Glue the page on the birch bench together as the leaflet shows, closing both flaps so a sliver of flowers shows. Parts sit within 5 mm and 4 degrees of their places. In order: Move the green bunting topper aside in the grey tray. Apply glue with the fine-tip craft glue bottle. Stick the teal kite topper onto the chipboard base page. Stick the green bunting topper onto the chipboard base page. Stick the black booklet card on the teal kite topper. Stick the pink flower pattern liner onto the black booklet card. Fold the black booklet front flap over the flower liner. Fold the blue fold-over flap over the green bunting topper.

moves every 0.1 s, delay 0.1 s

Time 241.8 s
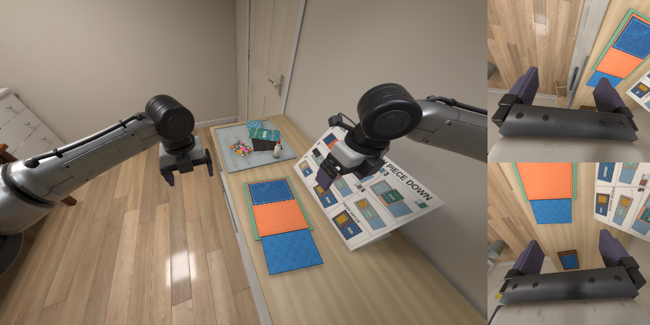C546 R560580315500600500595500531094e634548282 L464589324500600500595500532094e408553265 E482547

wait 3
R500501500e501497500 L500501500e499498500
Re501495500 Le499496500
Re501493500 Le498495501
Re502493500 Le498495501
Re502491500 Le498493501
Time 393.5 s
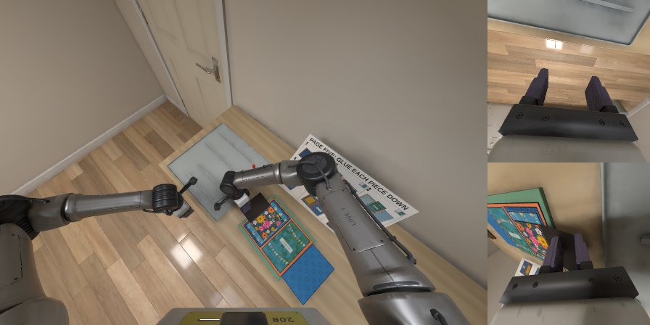C565 R502695282532586460446551567022e554608292 L438676280500600500570500429064e368594258 E500566

R505482494509500507500
R507480492510500508500
R510481488511500509500
R512483486512500510500
R514486483513500510500
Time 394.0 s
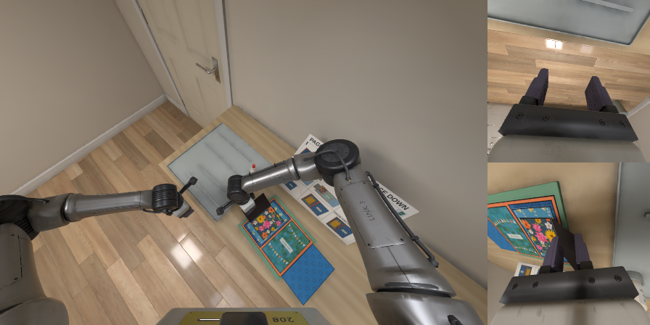C565 R505685278520595475441532574022e565598296 L438676280500600500570500429064e367594258 E500566

R514489482513500510500
R514493482515500512500
R514496482516499514507
R514501481516499514500
R514506482516500513514e534527480
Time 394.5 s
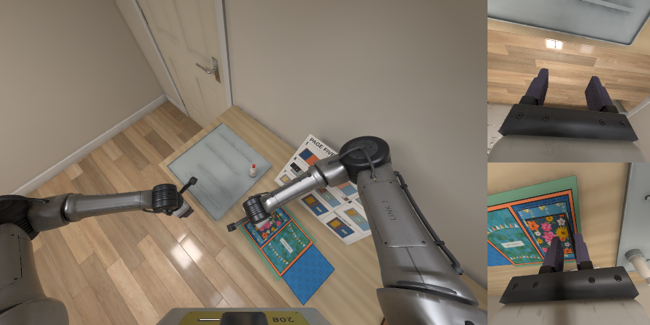C565 R513680270500600501438499578022e580595295 L438676280500600500570500429064e367594258 E500566

R512512483515500512500e538538471
R511516484513500511519e537541465
R510519487508500507500e528534468
R508521491503500502500e517526475
R505520495498500497500e504516487
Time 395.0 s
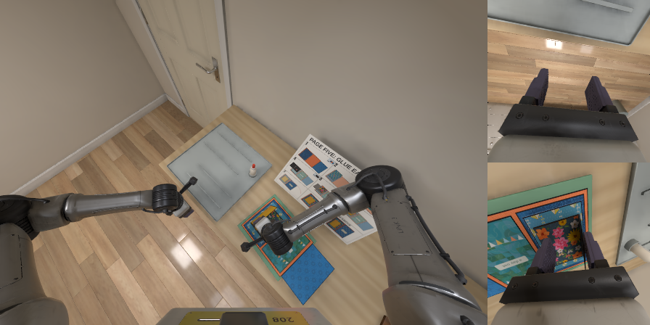C565 R519686261481595524441470575050e597612281 L438676280500600500570500429064e367594259 E500566

R503518497495500495500
R501513499494500496500
R501509499495500497500
R501504499
R501502499
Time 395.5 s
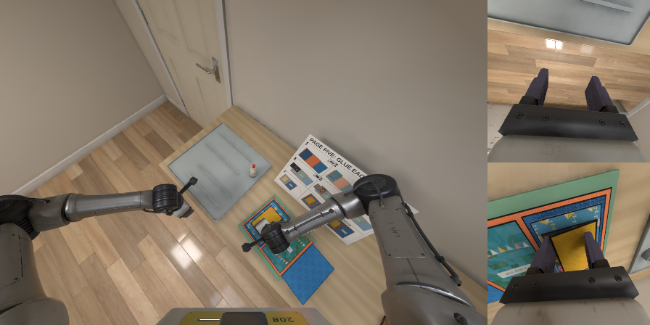C565 R521695259486598517439478576050e597616278 L438676280500600500570500429064e368594258 E500566

R501500499
R501500499
R501499498
R502499497
R504494495
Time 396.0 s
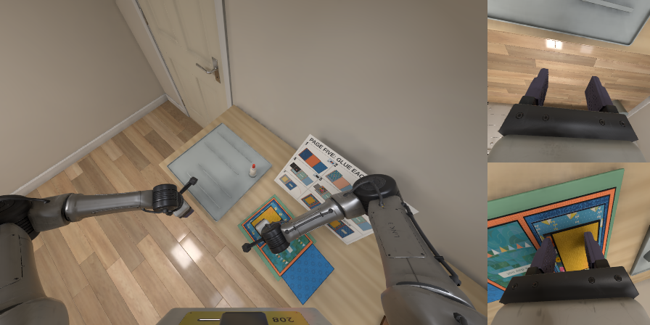C565 R521695259487598516439479577050e597616278 L438676280500600500570500429064e368594258 E500566

R505488494
R505478495
R503473496
R502476498
R501484498
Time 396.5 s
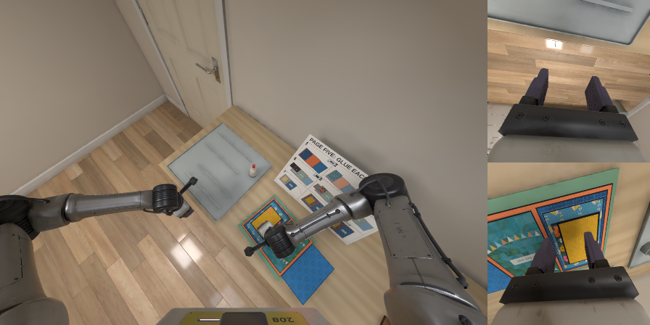C565 R523687256487598517439479577050e600613278 L438676280500600500570500429064e368594258 E500566

hold
R500498500
hold
hold
B498498500
B493492500
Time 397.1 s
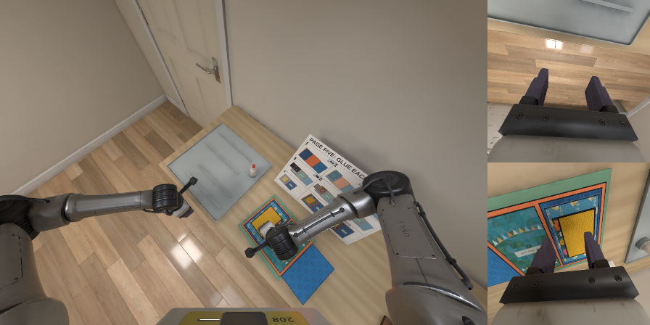C565 R524683256487598516439479577050e601612279 L438676280500600500570500429064e368594258 E500566

B484483500
B475474499
R502500497 B467465499
B462459499
B457454499
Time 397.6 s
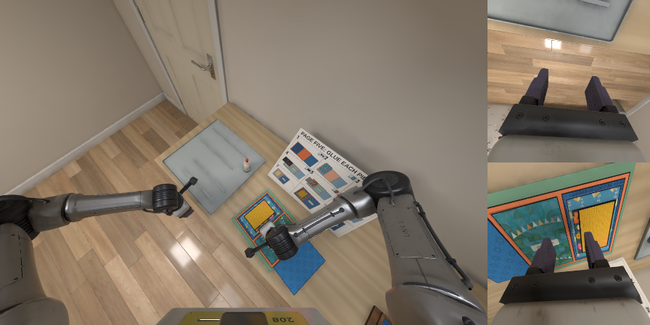C565 R523683256487598516439479577050e601612279 L438676280500600500570500429064e368594258 E500566

B455452499
B454451500
B455452500
B458455499
B463460499
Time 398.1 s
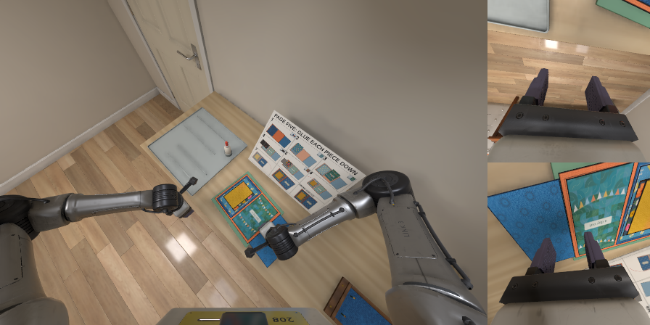C565 R524683256487598516439479577050e601611279 L438676280500600500570500429064e367594258 E500566

B469467499
B476474500
B485483500
B493493500
hold
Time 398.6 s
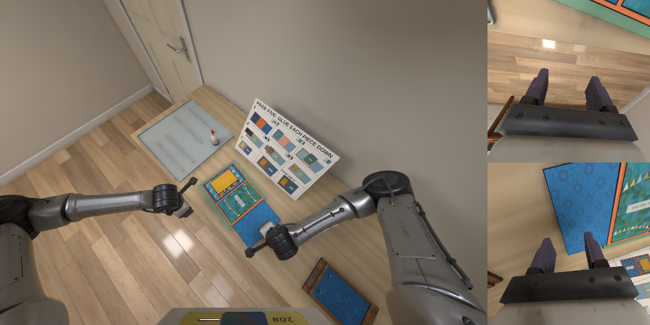C565 R524683255487598516439479577050e600611279 L438676280500600500570500429064e367594259 E500566

hold
hold
hold
hold
hold
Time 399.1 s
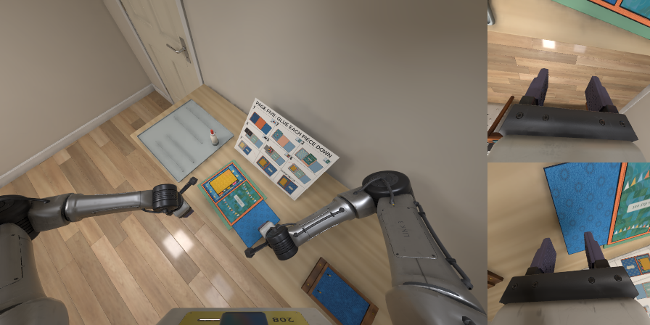C565 R524683256487598517439479577050e601612279 L438676280500600500570500429064e367594258 E500566

hold
R501503499503500503472
R501506499508500506500
R502513497513500511500e518519475
R502517497517500514500e527526460
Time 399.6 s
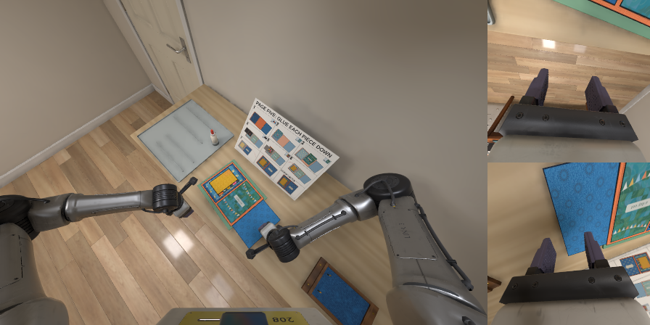C565 R524684256483596521440473575050e602613277 L438676280500600500570500429064e368594258 E500566

R503516496516499512500e524523461
R502511497512499509500e515514474
R500506499
hold
hold
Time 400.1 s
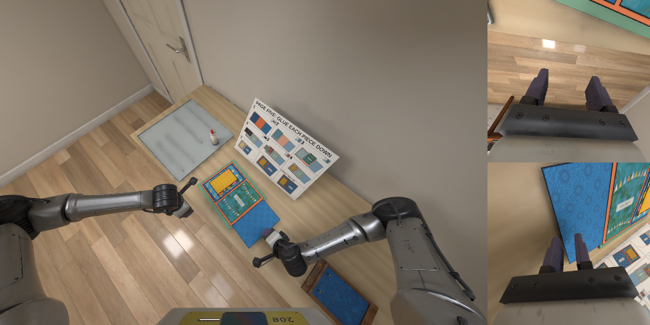C565 R525690254467585541446447566022e611622263 L438676280500600500570500429064e368594258 E500566

hold
R500505501
R499511502
R498516503
R497517504
R496511505
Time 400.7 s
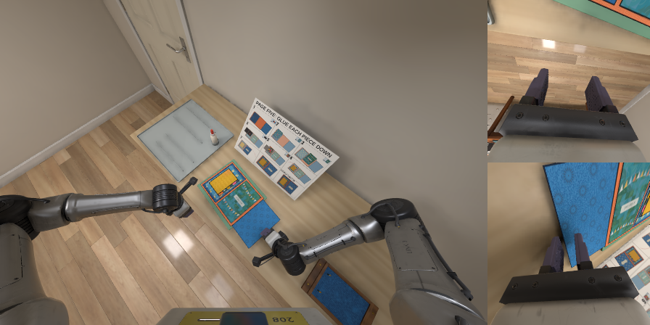C565 R524694255467585541446447566022e610624262 L438676280500600500570500429064e368594258 E500566

R496505505
R497501504
R498500502
hold
hold
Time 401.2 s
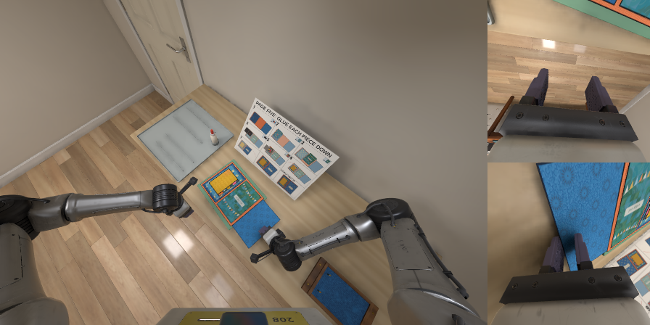C565 R523697257467585541446447566022e608625263 L438676280500600500570500429064e368594258 E500566

hold
R500498501
R500496501
R500493501
R499491500499500499500
R499490501
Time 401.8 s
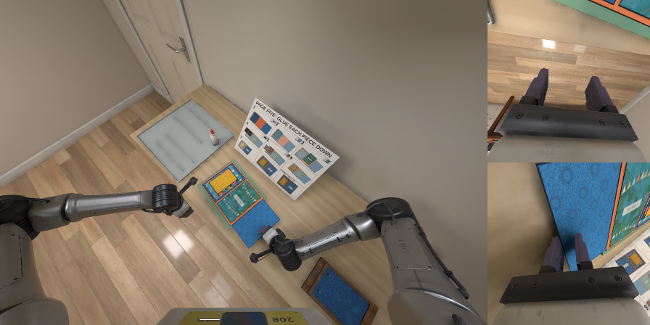C565 R522696257467585541447447566022e609624263 L438676280500600500570500429064e368594258 E500566

R498488502498500498500
R498486503497501498500e496491512
R497483505495500497500e494489515
R495479507494500495500e492486518
R493476509492500493500e488484522
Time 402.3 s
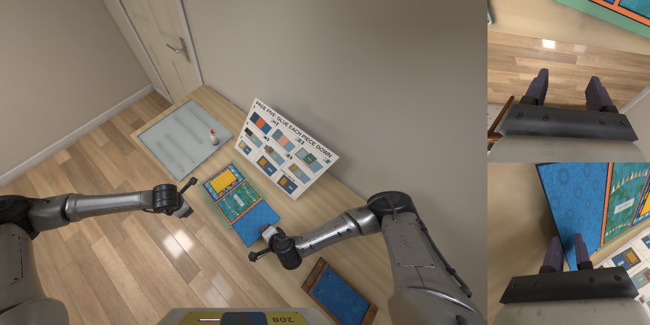C565 R522689258470588537445452569022e607620268 L438676280500600500570500429064e368594258 E500566

R489475513491500492500e482481527
R487475517490500492500
R484477521489500491500
R482480523489500491500
R479484525489500491500
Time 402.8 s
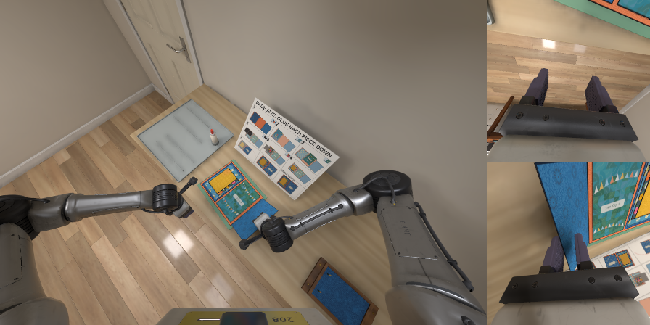C565 R516676265483596522440472575022e599610281 L438676280500600500570500429064e368594258 E500566

R479488526488500490500
R479492526487500489500
R479496526486500489500
R479502526486500489500
R479507526486500489514
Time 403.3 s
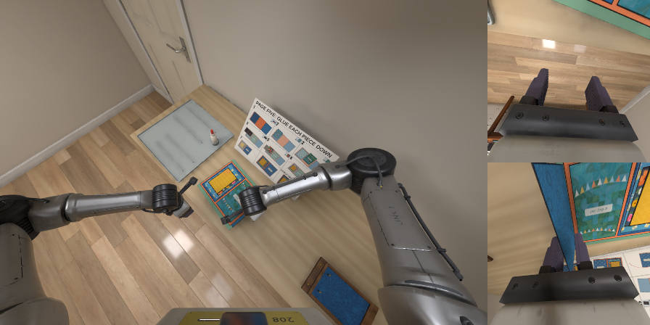C565 R505671279501600500437501578022e582601292 L438676280500600500570500429064e368594258 E500566

R480513524487500490500
R481517522488501491521
R484523520491500492500
R486526517493500494520
R489528513498500498500
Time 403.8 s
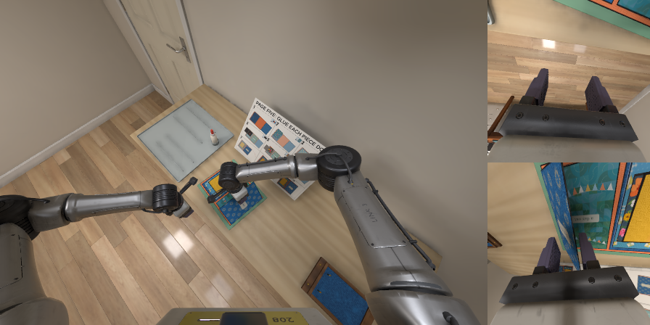C565 R495678291518596477440529575039e563604294 L438676280500600500570500429064e368594258 E500566

R493527510503500501500
R496523506505500503500
R498519504505500504500
R498515502505500504500e501504498
R499512502504500503500
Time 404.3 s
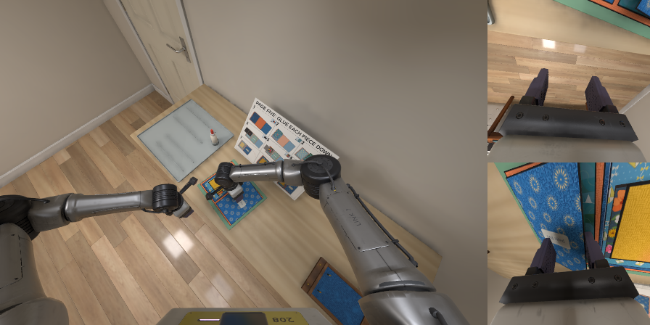C565 R491691296517596479440527575050e556611291 L438676280500600500570500429064e368594258 E500566

R499509501503500503500
R500508501503500502500
R500505501
hold
R499500501
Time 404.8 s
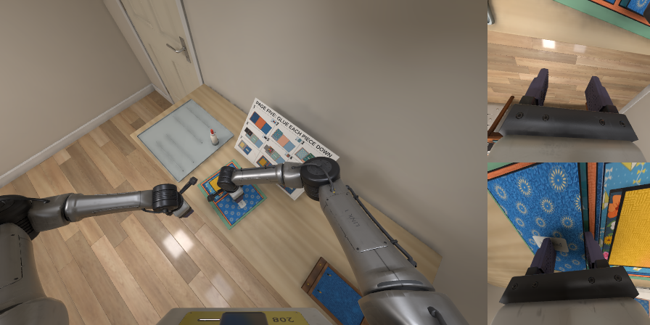C565 R491695296513598484439521576050e556612290 L438676280500600500570500429064e368594258 E500566

R499499501
R498499502
R497498504
R496494505
R496487505
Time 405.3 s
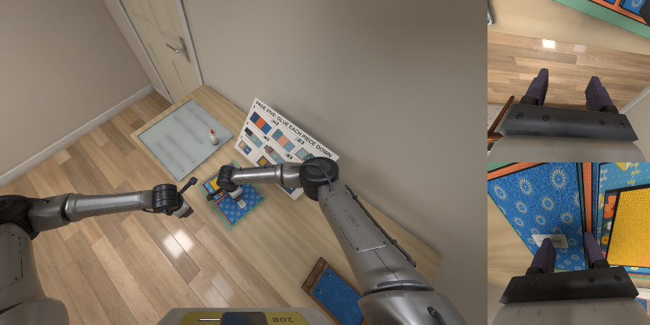C565 R490695297513598484439521576050e555612290 L438676280500600500570500429064e368594258 E500566

R496478505
R497473504
R498476503
R499485501
R500493500
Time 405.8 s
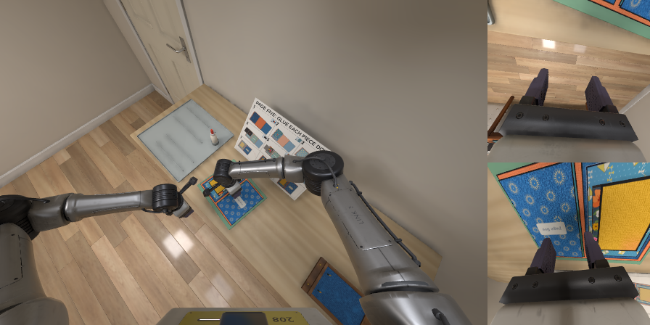C565 R488685300513598484439520576050e556607293 L438676280500600500570500429064e368594258 E500566

R500498500
hold
hold
R494494494500500500540 L500500500500500500530
R488486488500500500540
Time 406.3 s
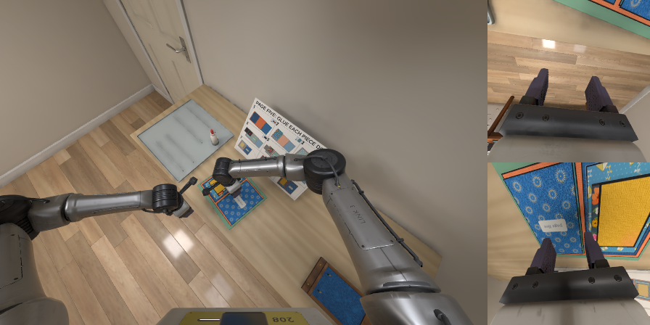C565 R488683300513598484439521576050e556606293 L438676280500600500570500429064e368594258 E500566

R479474478500500500540e488488504
R474468472500500500540e484485505
R476471474
R484481482
R492490491
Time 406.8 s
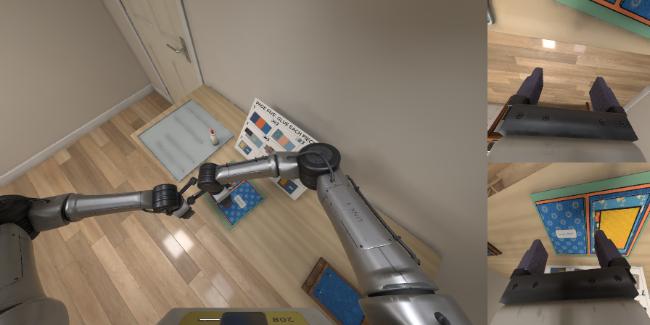C565 R478670288513598484439520576086e551601295 L438676280500600500570500429084e368594258 E500566

hold
hold
hold
hold
hold
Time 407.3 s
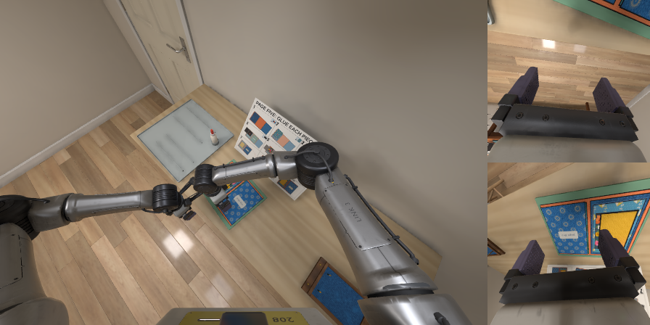C565 R476668287513598484439520576094e549600295 L438676280500600500570500429094e368594258 E500566

hold
hold
hold
hold
hold
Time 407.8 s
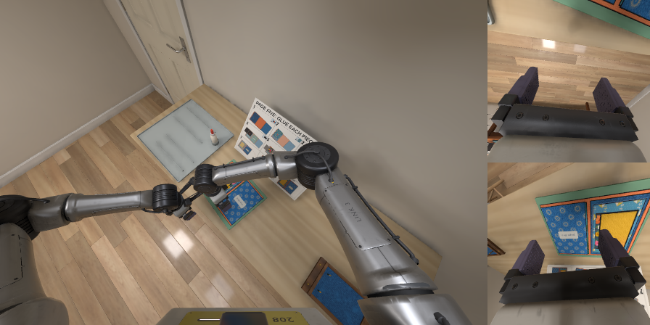C565 R476668287513598484439520576094e549600295 L438676280500600500570500429094e368594258 E500566

done
